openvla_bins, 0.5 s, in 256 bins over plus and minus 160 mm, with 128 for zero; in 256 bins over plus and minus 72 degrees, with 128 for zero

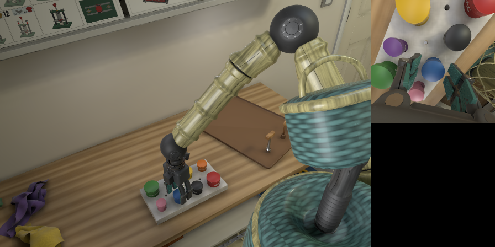R -24 253 1092, 6 77 63, 71 41 -57, 60. Camera 949, -7 -78 -63

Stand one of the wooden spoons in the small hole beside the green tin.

153 81 115 128 128 128 55
